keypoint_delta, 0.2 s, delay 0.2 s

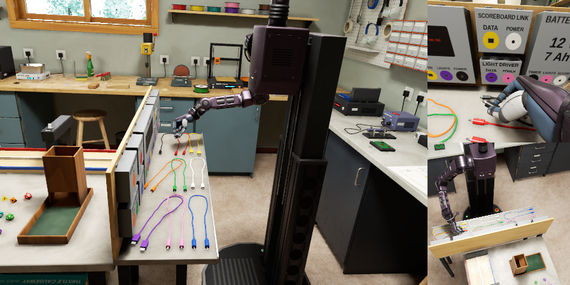R -141 529 1374, -15 79 -59, -97 -1 24, 1, tips 17 29 105, 13 48 106, 5 37 56, -8 34 51, -18 33 46. Base. Camera 611, 2 38 93, 100 -6 0

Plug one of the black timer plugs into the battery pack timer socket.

R522482523466493500479496506t501523490i505476488m500501496r500501497l500501497 B500500500
